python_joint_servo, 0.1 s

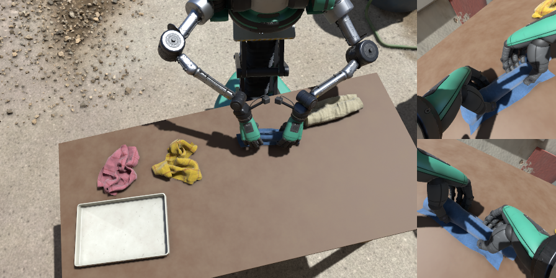R joints 102 39 -115 100 66 -38 73, 537 -48 826, -16 28 -95, 98 17 -12, 35, tips 15 16 125, 21 68 125, 4 65 126, -13 62 123, -28 60 109. L joints 61 36 -64 98 50 -65 51, 541 44 827, -17 -25 -95, -98 18 13, 40, tips 15 -13 125, 21 -69 125, 4 -67 126, -13 -64 122, -27 -60 109. Torso joints 229. Base. Camera 1152 -166 2154, -42 -7 -91, 0 100 -7
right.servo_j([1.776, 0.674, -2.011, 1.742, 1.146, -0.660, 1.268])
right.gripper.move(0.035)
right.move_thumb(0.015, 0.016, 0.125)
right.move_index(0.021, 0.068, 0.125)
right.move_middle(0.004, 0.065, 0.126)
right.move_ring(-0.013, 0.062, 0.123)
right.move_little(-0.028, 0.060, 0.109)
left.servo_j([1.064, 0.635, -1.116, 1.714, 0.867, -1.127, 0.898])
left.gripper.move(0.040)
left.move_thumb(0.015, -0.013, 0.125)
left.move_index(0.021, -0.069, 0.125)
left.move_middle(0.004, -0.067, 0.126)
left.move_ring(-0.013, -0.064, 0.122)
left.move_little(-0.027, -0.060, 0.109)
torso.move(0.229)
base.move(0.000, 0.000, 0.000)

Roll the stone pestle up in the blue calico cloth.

right.servo_j([1.776, 0.674, -2.012, 1.741, 1.147, -0.661, 1.267])
right.gripper.move(0.020)
right.move_thumb(0.016, 0.036, 0.121)
right.move_index(0.020, 0.059, 0.123)
right.move_middle(0.004, 0.061, 0.123)
right.move_ring(-0.013, 0.060, 0.121)
right.move_little(-0.028, 0.062, 0.109)
left.servo_j([1.063, 0.635, -1.116, 1.713, 0.867, -1.127, 0.898])
left.gripper.move(0.024)
left.move_thumb(0.016, -0.029, 0.123)
left.move_index(0.021, -0.063, 0.124)
left.move_middle(0.004, -0.064, 0.124)
left.move_ring(-0.013, -0.063, 0.121)
left.move_little(-0.027, -0.065, 0.109)
